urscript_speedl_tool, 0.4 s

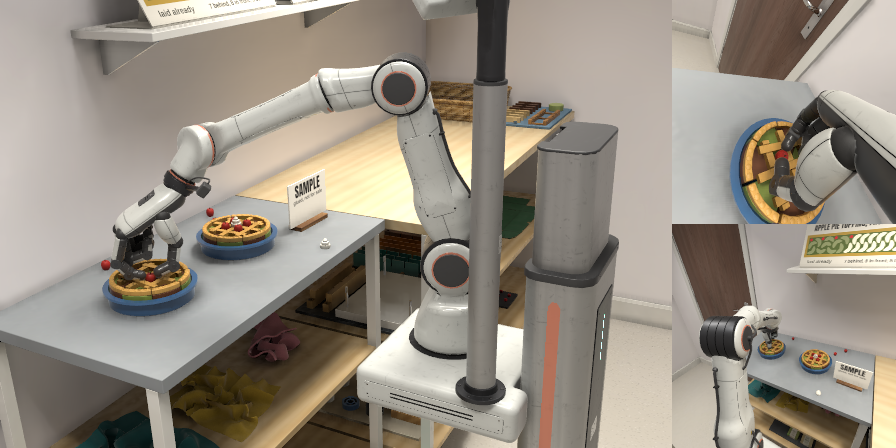R -400 652 1446, 0 100 0, -96 0 -26, 4, tips 24 48 155, 25 83 157, 9 62 94, -14 60 84, -31 58 76. Base. Camera 1564, -1 35 94, 100 4 0

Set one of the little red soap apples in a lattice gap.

speedl(in_tool([0.000, 0.000, 0.000, 0.00, 0.00, 0.00]), a=5)
rq_move(242)
set_thumb([0.000, -0.015, 0.003])
set_index([0.000, 0.014, 0.002])
set_middle([0.000, 0.000, 0.000])
set_ring([0.000, 0.000, 0.000])
set_little([0.000, 0.000, 0.000])
set_base([0.000, 0.000, 0.000])
